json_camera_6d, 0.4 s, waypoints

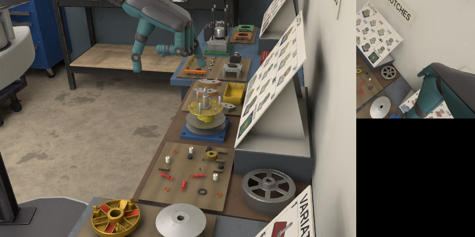R -13 -95 661, 4 87 50, 100 -4 -2, 65, tips 15 -10 122, 16 103 119, 6 38 91, -10 33 80, -20 33 75. Base. Camera 660, -4 -87 -50
{"arm": {"position": [-0.013, -0.095, 0.661], "rotation": [-0.002, -0.499, 0.867, 0.999, -0.036, -0.018], "gripper": 0.065, "thumb": [0.015, -0.010, 0.122], "index": [0.016, 0.103, 0.119], "middle": [0.006, 0.038, 0.091], "ring": [-0.010, 0.033, 0.080], "little": [-0.020, 0.033, 0.075]}, "base": [0.000, 0.000, 0.000]}

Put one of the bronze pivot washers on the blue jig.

{"arm": {"position": [-0.015, -0.080, 0.692], "rotation": [0.011, -0.500, 0.866, 0.999, -0.030, -0.030], "gripper": 0.049, "thumb": [0.015, 0.003, 0.122], "index": [0.016, 0.092, 0.122], "middle": [0.006, 0.036, 0.087], "ring": [-0.009, 0.031, 0.078], "little": [-0.018, 0.032, 0.071]}, "base": [0.000, 0.000, 0.000]}
